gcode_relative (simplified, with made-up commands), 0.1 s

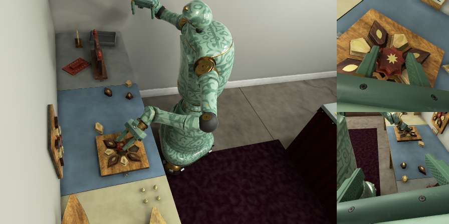R 395 -229 387, 0 92 -40, 97 10 23, 110. L 539 476 69, 70 41 -59, 50 -86 0, 49. Base. Camera 571 1239 1161, -20 -65 -73, -98 14 14

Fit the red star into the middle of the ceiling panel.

T2 G91 G1 X-0.8 Y0.6 Z-3.7 A0.0 B0.2 C0.7 S38.6
